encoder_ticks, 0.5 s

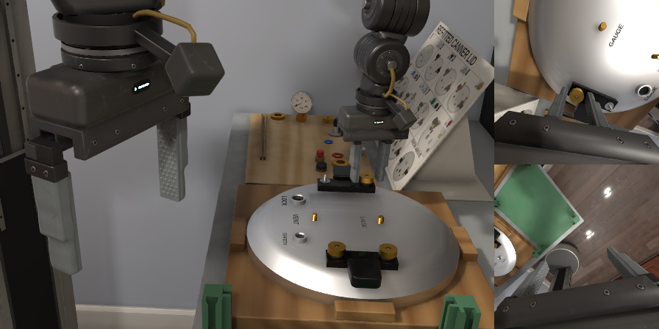R joints 100 44 -113 105 -73 3 150, 502 -329 335, 0 0 -100, 0 -100 0, 110. L joints 73 33 -118 83 -51 -10 -91, 492 299 104, 0 0 -100, -78 -62 0, 34. Torso joints 944. Base. Camera 777 -625 567, -45 78 -43, 86 50 2
3188,2549,759,3247,1223,2081,3759,110,2876,2425,707,2994,1464,1934,1007,34,944,0,0,2048

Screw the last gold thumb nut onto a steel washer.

3189,2549,759,3248,1223,2081,3760,110,2894,2449,716,3033,1443,1928,1040,34,944,0,0,2048
